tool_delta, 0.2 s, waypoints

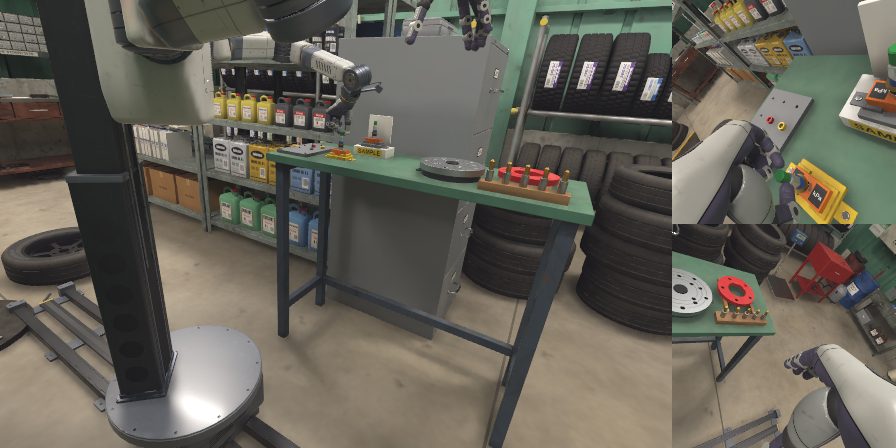R 182 -84 674, 0 100 0, 98 0 22, 96, tips 15 -12 123, 21 106 124, 4 106 125, -13 107 122, -28 104 102. L 28 167 1266, 0 100 0, 49 0 -87, 9, tips 17 -30 107, 18 -64 108, 7 -44 74, -10 -40 66, -21 -39 59. Base. Camera 1129, 2 38 93, 100 -5 0

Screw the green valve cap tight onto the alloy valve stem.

R501499500500500500500 L499499500500500500500t501500499i500500500m500500499l500500500 B500500500
